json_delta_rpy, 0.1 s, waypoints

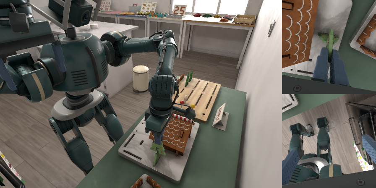R 270 -239 393, 0 0 -100, 0 -100 0, 110. L 507 -34 141, 1 0 -100, 18 -98 0, 6. Base. Camera 700 -355 573, -53 64 -55, 77 64 -1

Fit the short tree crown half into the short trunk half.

{"right": {"position": {"x": 0.0, "y": -0.5, "z": -0.1}}, "left": {"position": {"x": -0.4, "y": -0.3, "z": -3.1}, "grip": 0.00}, "base": {"forward": 0.3, "left": -0.1, "turn_left": 0.0}}
